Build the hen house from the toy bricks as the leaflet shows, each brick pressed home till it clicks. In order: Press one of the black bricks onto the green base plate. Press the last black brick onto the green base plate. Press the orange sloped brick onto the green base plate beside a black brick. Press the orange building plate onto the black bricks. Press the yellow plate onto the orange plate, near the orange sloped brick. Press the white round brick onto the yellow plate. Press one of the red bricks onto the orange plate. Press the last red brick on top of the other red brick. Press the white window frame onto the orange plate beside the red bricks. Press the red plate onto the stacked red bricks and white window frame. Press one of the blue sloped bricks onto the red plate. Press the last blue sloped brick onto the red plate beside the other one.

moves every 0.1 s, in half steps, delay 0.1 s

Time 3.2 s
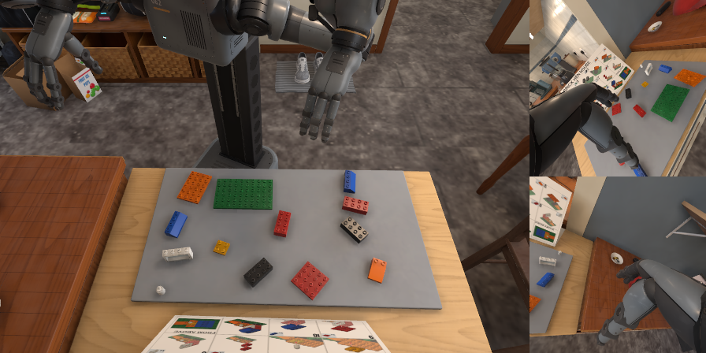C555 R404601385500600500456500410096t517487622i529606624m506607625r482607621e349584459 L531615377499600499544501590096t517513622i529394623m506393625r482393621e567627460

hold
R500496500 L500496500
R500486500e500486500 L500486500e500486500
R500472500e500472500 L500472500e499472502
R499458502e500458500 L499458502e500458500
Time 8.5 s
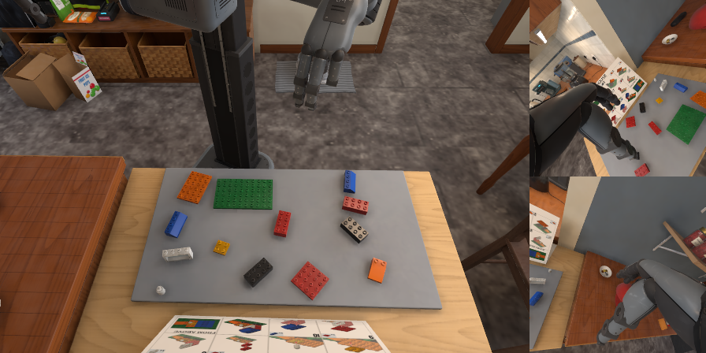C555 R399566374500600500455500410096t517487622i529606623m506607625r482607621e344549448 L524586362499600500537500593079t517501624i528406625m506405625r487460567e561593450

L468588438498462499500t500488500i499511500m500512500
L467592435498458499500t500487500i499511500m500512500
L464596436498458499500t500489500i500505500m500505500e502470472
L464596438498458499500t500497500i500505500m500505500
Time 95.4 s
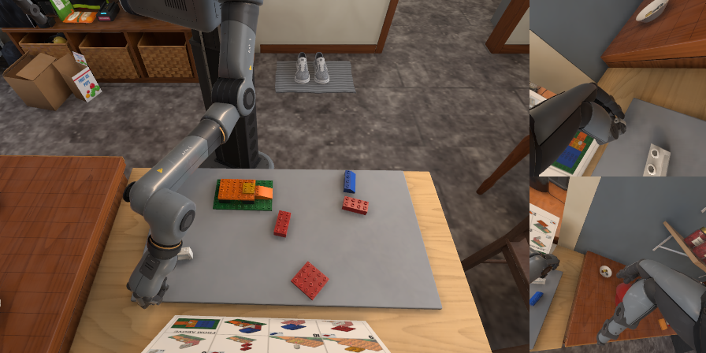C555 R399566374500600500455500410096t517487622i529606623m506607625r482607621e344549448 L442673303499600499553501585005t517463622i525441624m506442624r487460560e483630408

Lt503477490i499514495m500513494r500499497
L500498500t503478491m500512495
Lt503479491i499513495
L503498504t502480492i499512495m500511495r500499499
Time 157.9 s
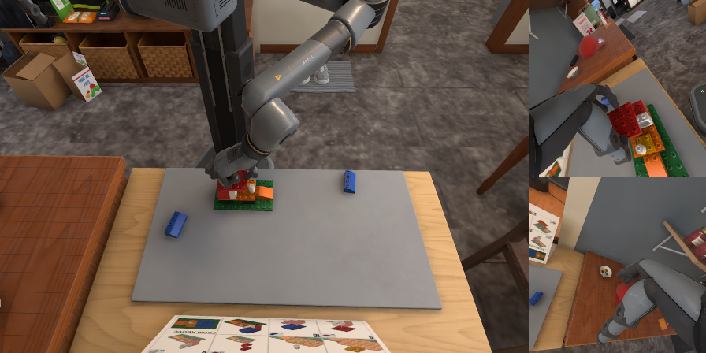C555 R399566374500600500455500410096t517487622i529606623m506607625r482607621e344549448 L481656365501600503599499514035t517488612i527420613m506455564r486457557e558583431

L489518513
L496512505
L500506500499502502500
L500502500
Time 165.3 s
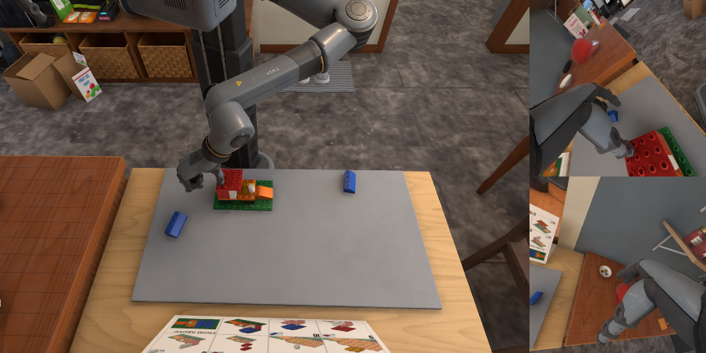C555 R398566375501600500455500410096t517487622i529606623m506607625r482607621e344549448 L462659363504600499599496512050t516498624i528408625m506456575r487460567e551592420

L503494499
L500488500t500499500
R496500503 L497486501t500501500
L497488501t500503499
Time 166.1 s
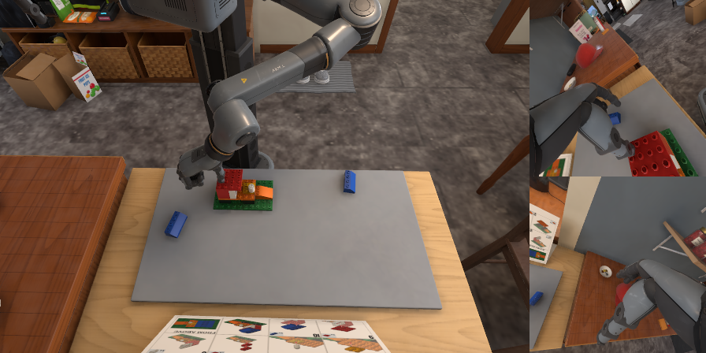C555 R399566374500600500456500410096t517487622i529606623m506607625r482607621e344549448 L463656363500600499599501511051t517499624i528408625m506456575r487460567e553590421

L504500515
L508498529
L510498534
L509500531
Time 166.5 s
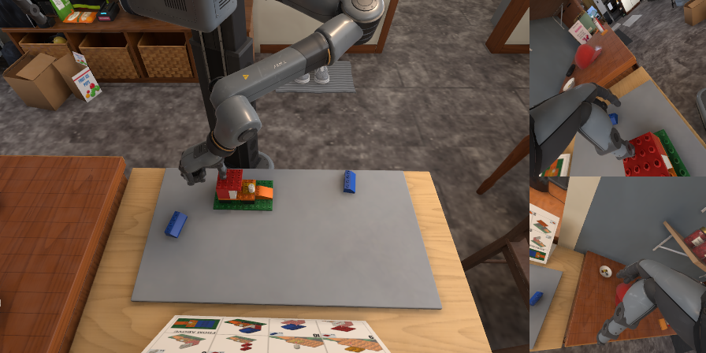C555 R398566374500600500455500410096t517487622i529606623m506607625r482607621e344549448 L464656367499600499599501511051t517499624i528408625m506456575r487460567e554588423

L507500521
L505502512
L502510505
L499518502
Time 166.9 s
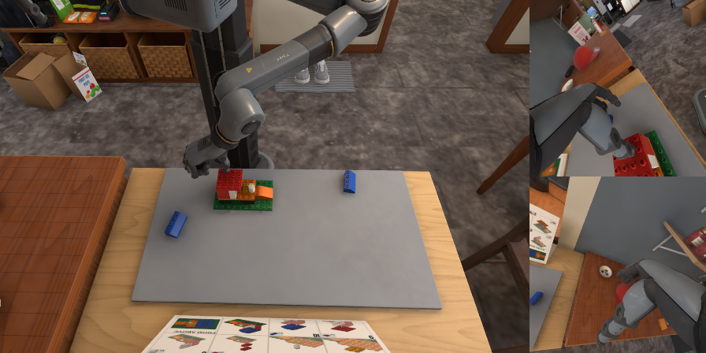C555 R399566374500600500455500410096t517487622i529606623m506607625r482607621e344549448 L465657371500600499599501511051t517499624i528408625m506456575r487460567e556585426

L500526500
L500528500
L504534502
L504538500t500498501
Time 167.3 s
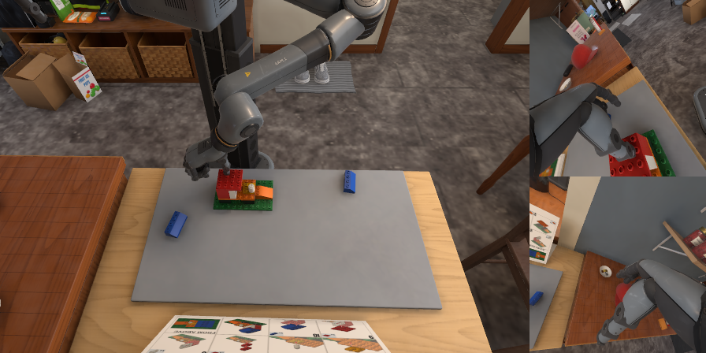C555 R398566375500600500455500410096t517487622i529606623m506607625r482607621e344549448 L464659371500600498599500511053t517502623i528408625m506456575r487460567e555587425

L504538500t500496501
L507538499
Lt501494502
R505502489 L512534499t501493502
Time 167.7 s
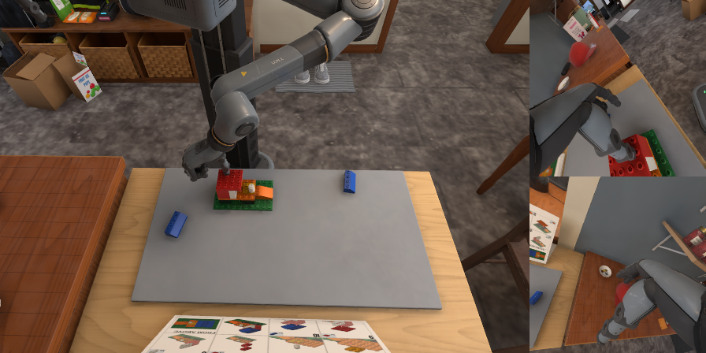C555 R398566376501600500455500410096t517487622i529606623m506607625r482607621e344549448 L464660371504600498599497512055t516503623i528408625m506456575r487460567e555588424

L509526500t501492502e505502509
L509516500e505498509
L507508499t501493501
L504500500
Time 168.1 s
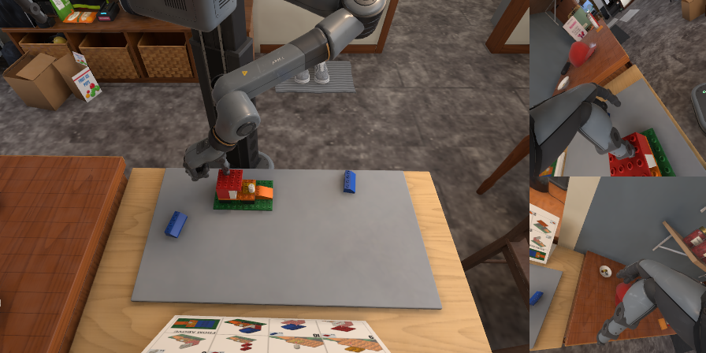C555 R398566375500600500455500410096t517487622i529606623m506607625r482607621e344549448 L465659371503600498599497511051t517499624i528408625m506456575r487460567e555586424

L500494500
L497488501
R497500501 L498486499t500498500
L500488500t500501500
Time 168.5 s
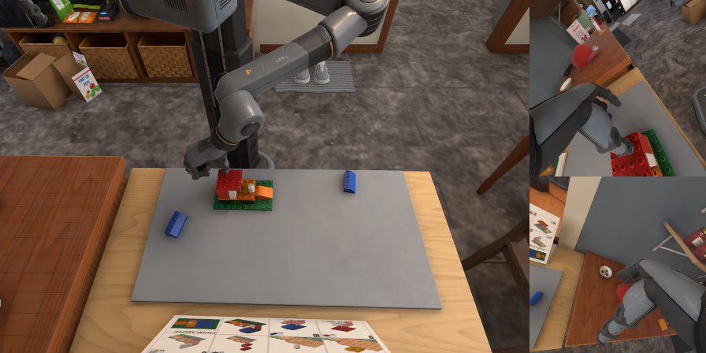C555 R399566374500600500456500410096t517487622i529606623m506607625r482607621e344549448 L465657371500600499599500511047t517496624i528408625m506456575r487460567e556584425

Lt500504499
hold
L500500500
hold
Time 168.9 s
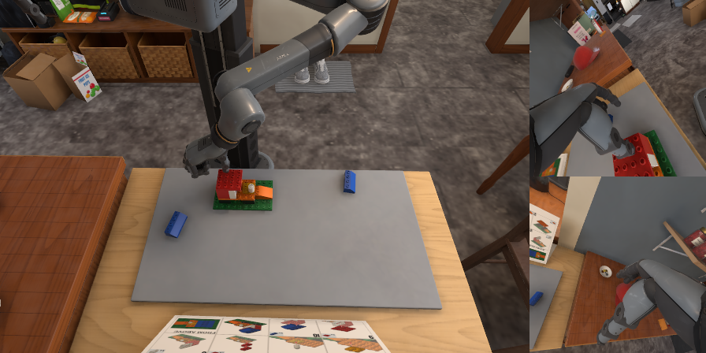C555 R399566374500600500456500410096t517487622i529606623m506607625r482607621e344549448 L465656371500600499599501511050t517499624i528408625m506456575r487460567e556583425

hold
Lt500502500i500498500
Lt500506500i501493500
Lt500510499i501489499
Lt500511499i501490499
Lt500508499i501494499
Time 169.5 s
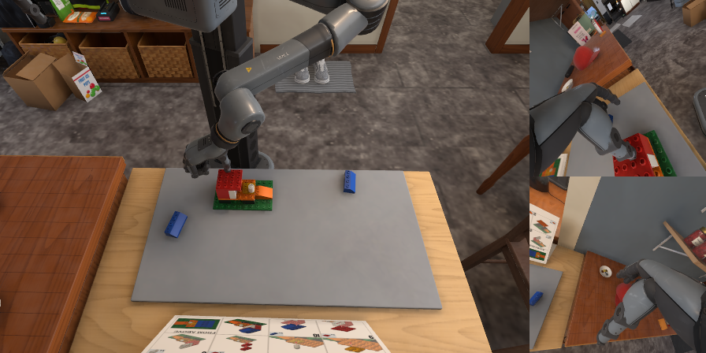C555 R399566374500600500455500410096t517487622i529606623m506607625r482607621e344549448 L465656371500600499599501511060t517505623i528401625m506456575r487460567e556583425

hold
hold
hold
L512498497500496500500t500491502i500502501
L528496493500488500500t500489502i499508501
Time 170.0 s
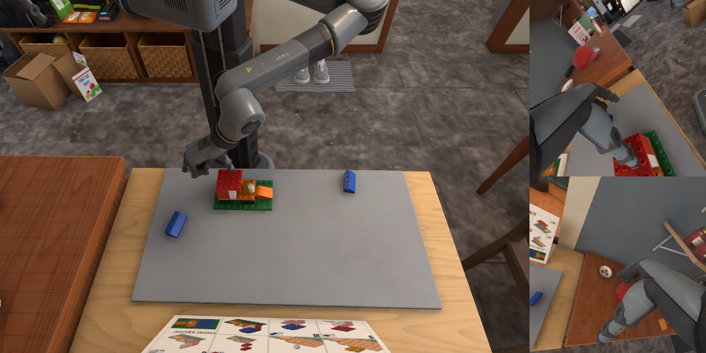C555 R399566374500600500455500410096t517487622i529606623m506607625r482607621e344549448 L465656371500600499599501511071t517513622i529395624m506456575r487460567e556583425

L552494490500478500500i499511501
L576492486500470500500t500495500i499510500
L597490487500462500500t500496500e528498580
L611488487500456500500i500500499e529514601
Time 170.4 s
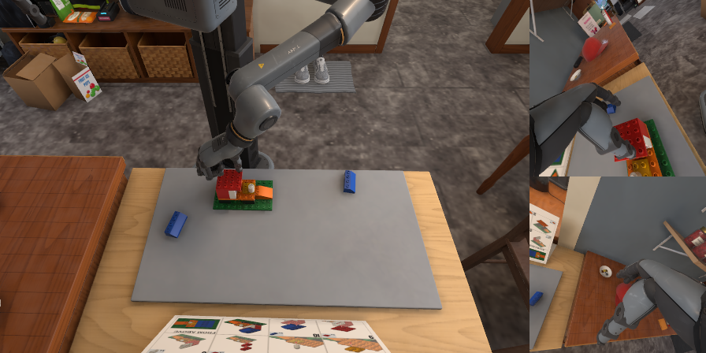C555 R398566374500600500455500410096t517487622i529606623m506607625r482607621e344549448 L475655369499600499597501526054t517502624i528407626m506456575r487460567e559578433

L618490495500454500500t500497500i500502500e523526613
L618494504501452498500t500491501i499509501m500500498r500500498e506562621
L617506510501450498500t500498500i500503500m500500499r500501500e491580624
L613518515500450500500t500502500i500498500m500500501r500500501e470592617
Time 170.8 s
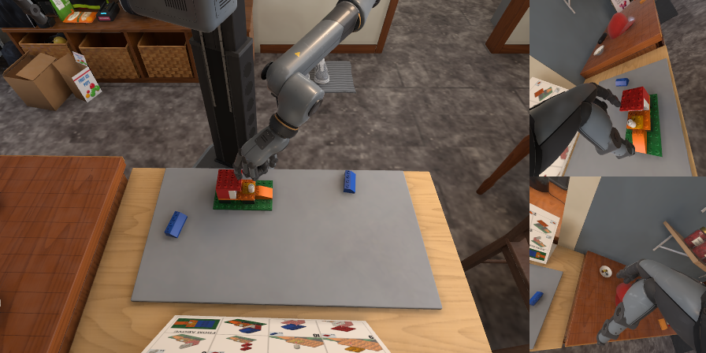C555 R399566374500600500456500410096t517487622i529606623m506607625r482607621e344549448 L500653368499600499583502556047t517497624i527411625m506456575r487460566e563586456

L611526518501452498500m500500501r500500501e462580602
L612526517501450498500e454572586
L612526517501448498500e456554568
L611526514500448500500e451556554
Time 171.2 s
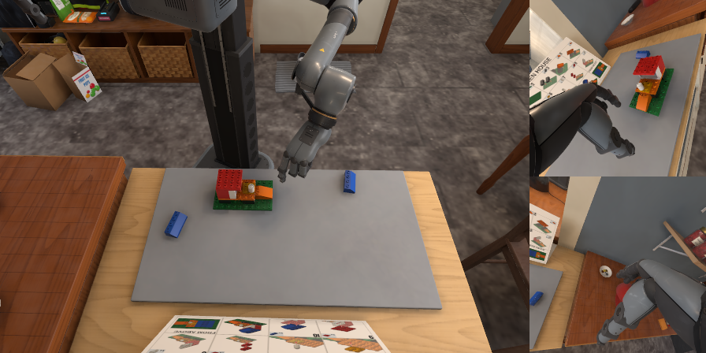C555 R399566374500600500456500410096t517487622i529606623m506607625r482607621e344549448 L525657371499600499557501582049t517498624i528410625m506456575r487460567e556602478

L611528514502448501500e456550541
L607528514502448501500
L597530511501454498500
L579532507501462498500
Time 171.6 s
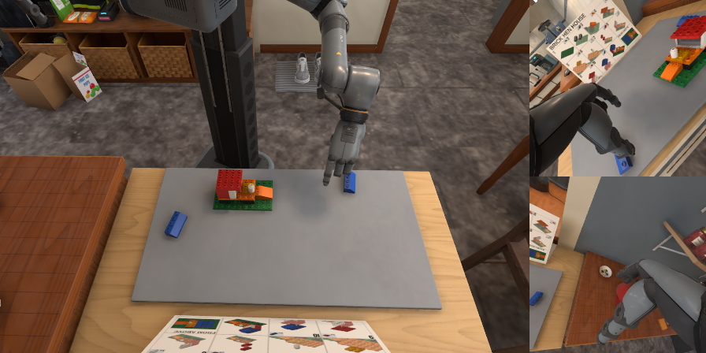C555 R399566374500600500455500410096t517487622i529606623m506607625r482607621e344549448 L549662375499600499521501598049t517499624i528409625m506456575r487460567e547611488

L551532505500474500500
L526528501500486500500
L509520500
L500512500
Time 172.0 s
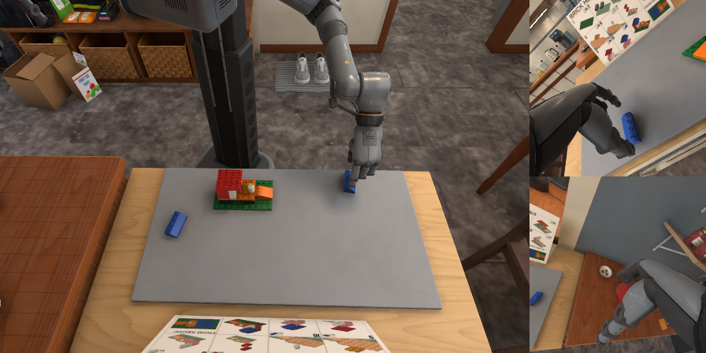C555 R399566374500600500455500410096t517487622i529606623m506607625r482607621e344549448 L562669377499600499501501600049t517499624i528409625m506456575r487460567e544614488

L497506501
hold
L500502500
L498502499500498500500
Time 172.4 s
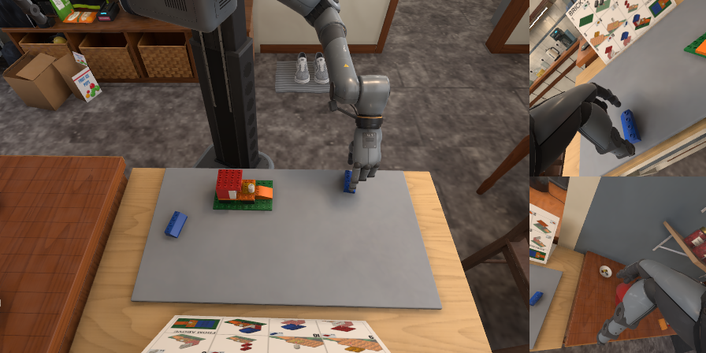C555 R399566374500600500455500410096t517487622i529606623m506607625r482607621e344549448 L562670377499600499501501600049t517499624i528409625m506456575r487460567e544615488

L498500499
hold
hold
hold
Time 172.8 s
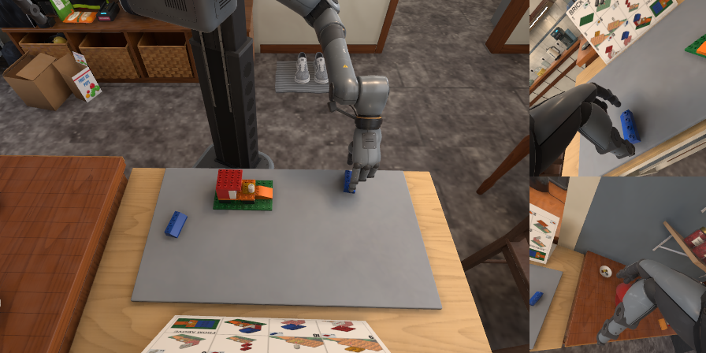C555 R399566374500600500455500410096t517487622i529606623m506607625r482607621e344549448 L562671377499600499500501600049t517499624i528409625m506456575r487460567e544615488

L500510500
L499520497498500499500
L499526497
L498526499
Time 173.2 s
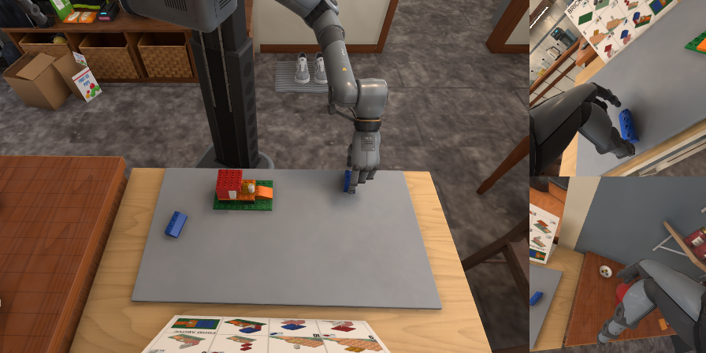C555 R399566374500600500455500410096t517487622i529606623m506607625r482607621e344549448 L562673376500600499500501600049t517499624i528409625m506456575r487460567e543616488

L498520499
L500510500
hold
hold
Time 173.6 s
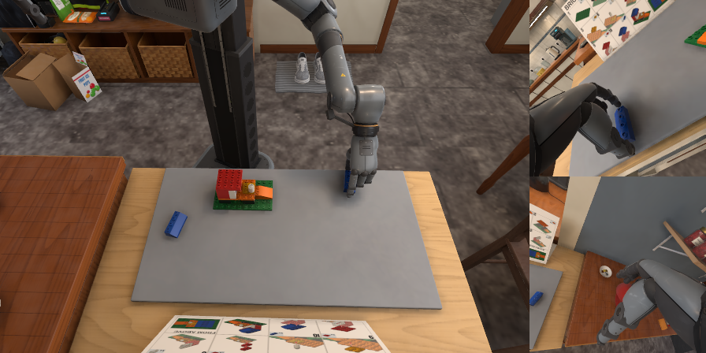C555 R399566374500600500455500410096t517487622i529606623m506607625r482607621e344549448 L562677376500600499500501600049t517499624i528409625m506456575r487460567e542618487

hold
Lt500497500i500503500
Lt500491500i499509500
Lt500490500i499510500
Lt500491500i499510500
Lt500497500i500504500
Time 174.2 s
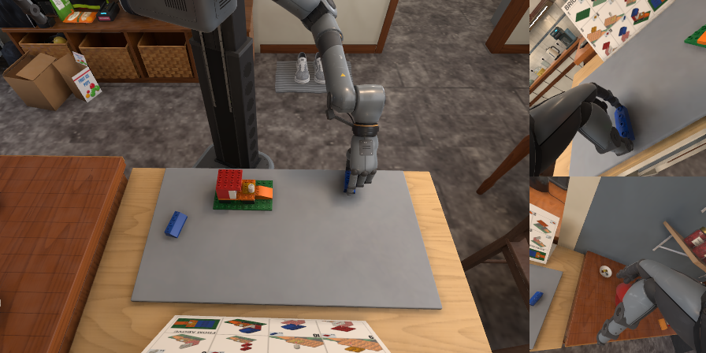C555 R399566374500600500455500410096t517487622i529606623m506607625r482607621e344549448 L562677376500600499500501600040t517492624i527416625m506456575r487460567e542618487

L500500500t501483499i499517498m500500497r500500498
Lt502469495i497530493r500500497
Lt503464493i497534491m500500497r500500497
L500496500t505462492i497536490m500500497r500500497
L500490500m500500497r500500497
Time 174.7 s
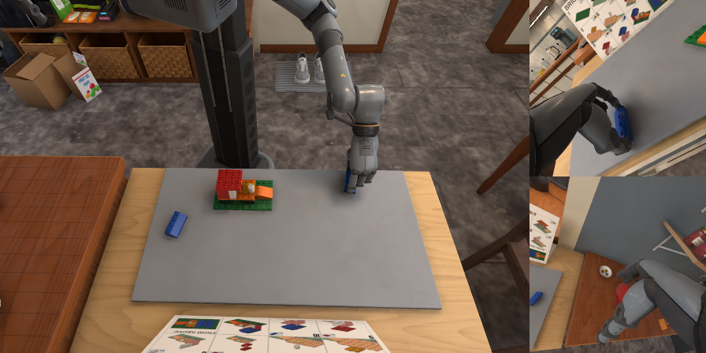C555 R399566374500600500455500410096t517487622i529606623m506607625r482607621e344549448 L562677376500600499500501600037t514490624i527418625m506456572r487460564e542618487

L500480500m500500497r500500497
L500474500t508463492m500500497r500500497
L499478502
L499488502m500500497r500499497
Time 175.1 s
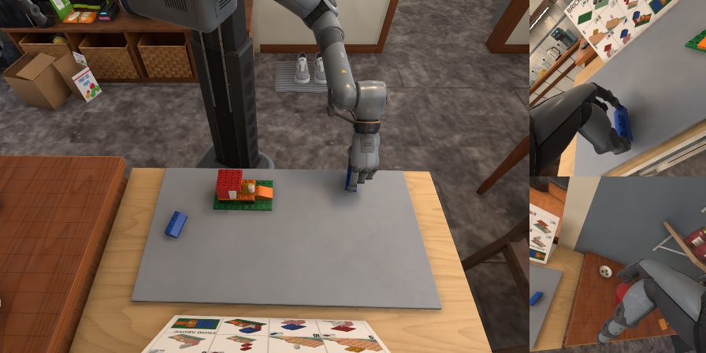C555 R399566374500600500455500410096t517487622i529606623m506607625r482607621e344549448 L562673376500600499500501600037t514490624i527418625m506456568r487460560e543617488

hold
Lm500500497
Lm500499498r500499499
L496498500501506498500
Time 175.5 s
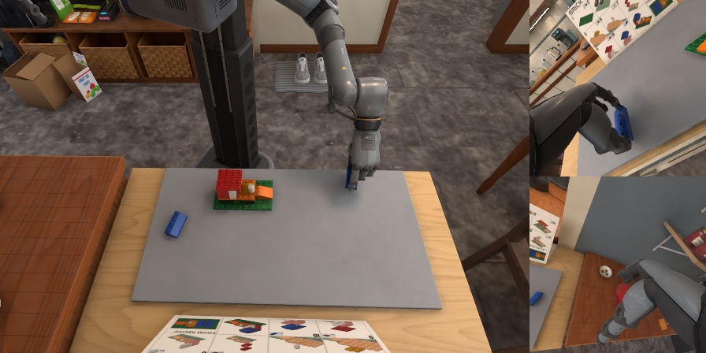C555 R399566374500600500455500410096t517487622i529606623m506607625r482607621e344549448 L562672376500600499500501600037t515490624i527418625m506456565r487459558e543616488

L489496499501512498500
L474490499500524500500
L457480497500540500500
L444474495500554500500
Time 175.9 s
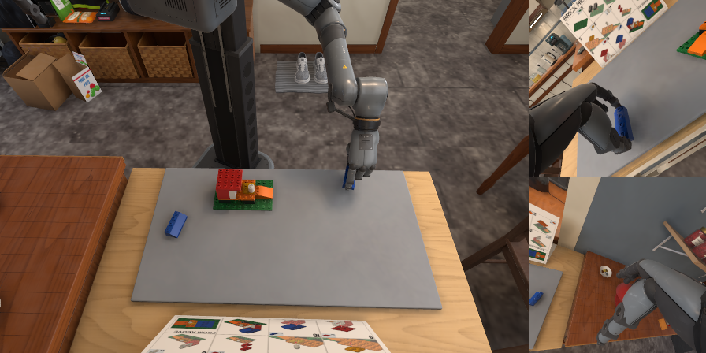C555 R399566374500600500455500410096t517487622i529606623m506607625r482607621e344549448 L559671376500600499509501600037t515490624i527418625m506455564r487458557e545614488

L440472495502562501500
L436472495502564501500t508463492i497537490r500499499
L434474494500566500500
L432476494500566500500
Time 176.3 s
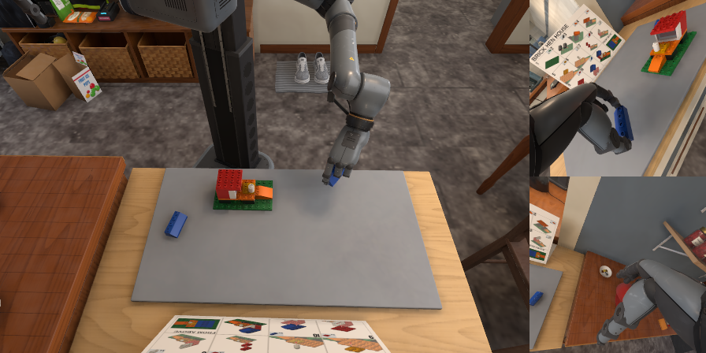C555 R399566374500600500455500410096t517487622i529606623m506607625r482607621e344549448 L547665375501600499550500587037t515490624i527418625m506455564r486458557e552606483

L434478494502566501500
L434482494502566501500
L434484494502566501500
L434484494502564501500
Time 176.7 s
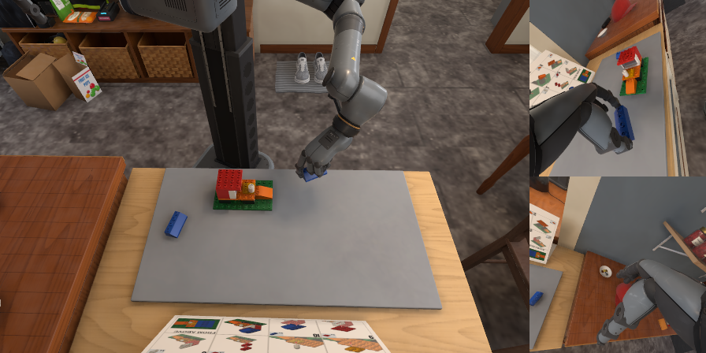C555 R399566374500600500455500410096t517487622i529606623m506607625r482607621e344549448 L532661374501600499585500553038t517491624i527418625m506455564r486457556e557604472

L435482493502564501500
L434482494502564501500
L434482494502564501500
L434484494502566501500
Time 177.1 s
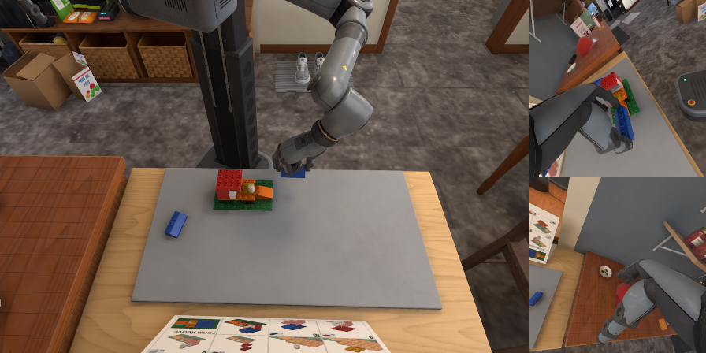C555 R399566374500600500455500410096t517487622i529606623m506607625r482607621e344549448 L518657372501600500600499507038t517491624i527418625m506455564r486457556e558602457

L434484494500566500500
L434482494500564500500
L434482494503564499500
L434484494503564499500
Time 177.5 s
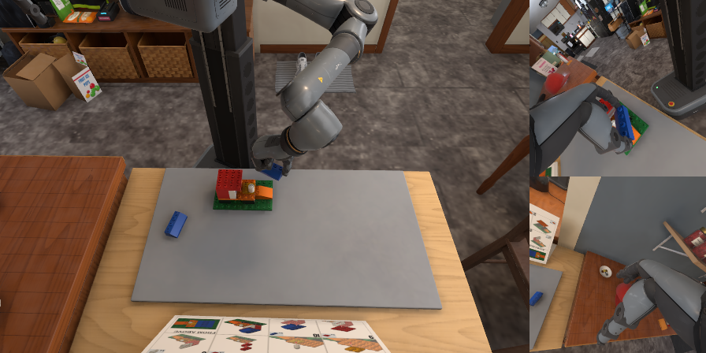C555 R399566374500600500455500410096t517487622i529606623m506607625r482607621e344549448 L504654371501600499591499459038t517491624i527418625m506455564r486457556e557601439

L432488494500564500500
L432490494501564503500e456502421
L432492494502564501500e453486417
L436494495500562500500e452472416
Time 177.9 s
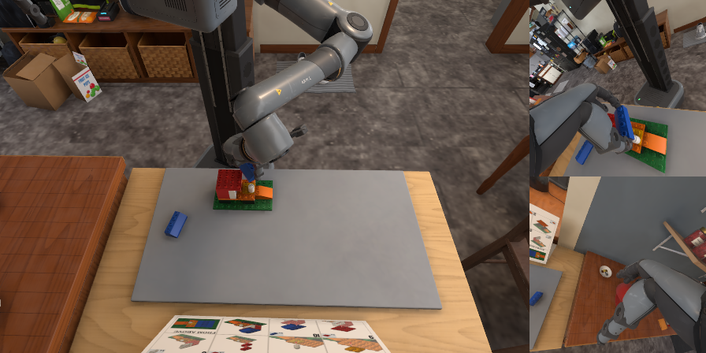C555 R399566374500600500455500410096t517487622i529606623m506607625r482607621e344549448 L489651370501600500562499421038t517491624i527418625m506455564r486457556e549600421

L438500494500560500500e452470425
L451508496502548501500e456478441
L468518498500530500500e468492465
L484522501500516500500
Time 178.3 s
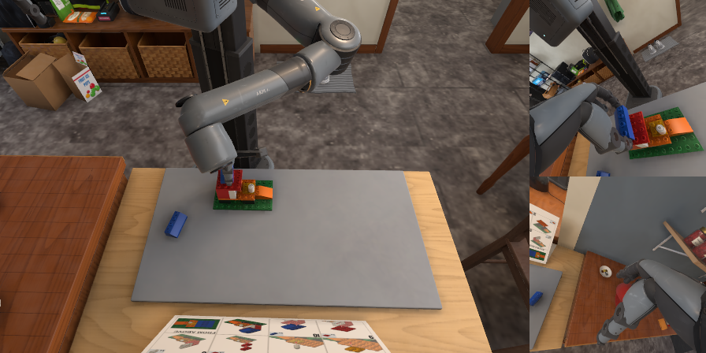C555 R398566374500600500455500410096t517487622i529606623m506607625r482607621e344549448 L477651368502600500524500403038t517491624i527418625m506455564r486457556e539595405

L495516502
L499508502
L500504500499500502500
hold
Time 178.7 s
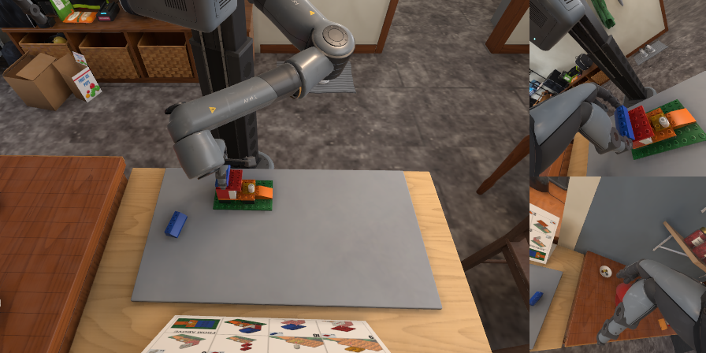C555 R399566374500600500455500410096t517487622i529606623m506607625r482607621e344549448 L475655368502600500517500401038t517491624i527418625m506455564r486457556e536596403

hold
hold
hold
L501502503499500502500
L501504503498500504500
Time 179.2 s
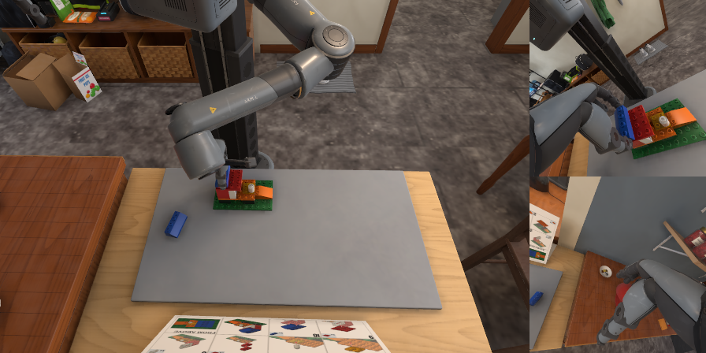C555 R399566374500600500455500410096t517487622i529606623m506607625r482607621e344549448 L475655368501600500516500401038t517491624i527418625m506455564r486457556e536596403

L499508502
L499510502
L499510502
L500506500
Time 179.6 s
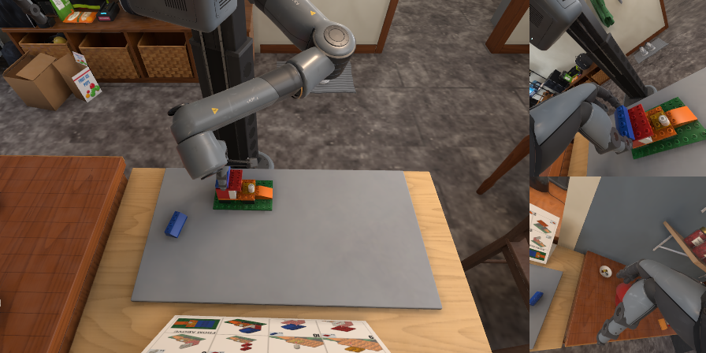C555 R399566374500600500455500410096t517487622i529606623m506607625r482607621e344549448 L475657368500600499516499401038t517491624i527418625m506455564r486457556e537596404

L500504500
hold
hold
L500512500
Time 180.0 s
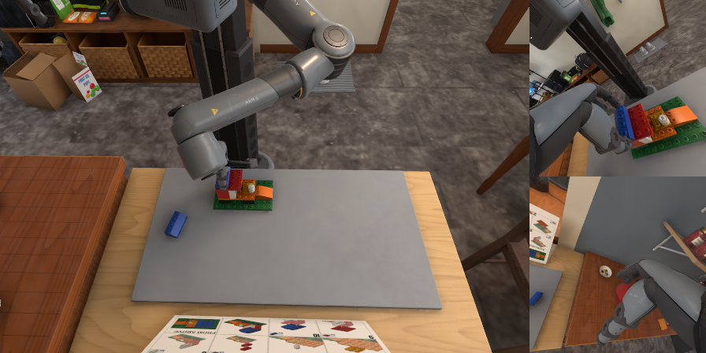C555 R399566374500600500455500410096t517487622i529606623m506607625r482607621e344549448 L475657368500600499516499401038t517491624i527418625m506455564r486457556e537597404

L500520500
L500528500
L500534500502500501500
L500532500t503462492i497536490
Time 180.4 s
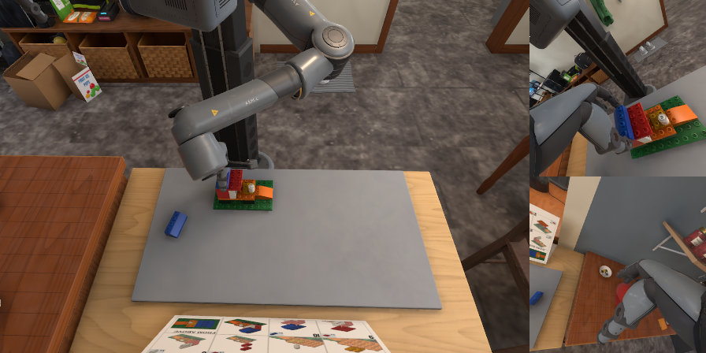C555 R399566375500600500456500410096t517487622i529606623m506607625r482607621e344549448 L474658368500600499516499401038t517491624i527418625m506455564r486457556e536597404

L501534498
L501534498
L501526498
L500516500
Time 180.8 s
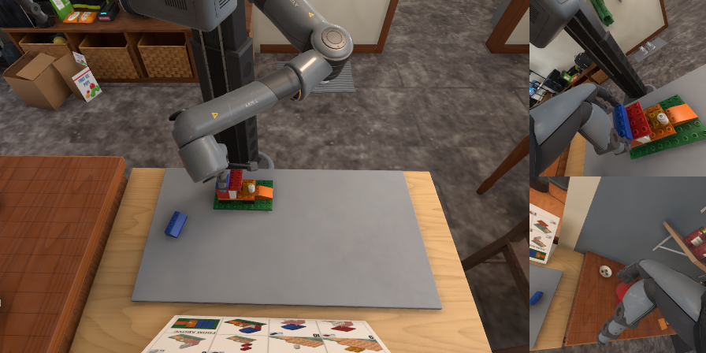C555 R399566375500600500456500410096t517487622i529606623m506607625r482607621e344549448 L475659368500600499516499401038t515491624i527419625m506455564r486457556e536598404

L500508500
L501504498
L500502500
L498502499
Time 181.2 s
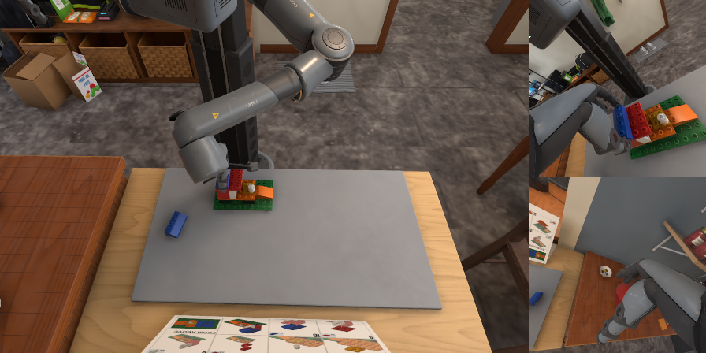C555 R399566374500600500455500410096t517487622i529606623m506607625r482607621e344549448 L475659368499600500517500401038t514491624i527419625m506455564r486457556e536598404

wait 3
L500502500t502480498i498519497
L500500500t500501500i500501500
Li500499500
Lt500501500i500499500
Lt500501500i500499500
Lt500502500i500498500
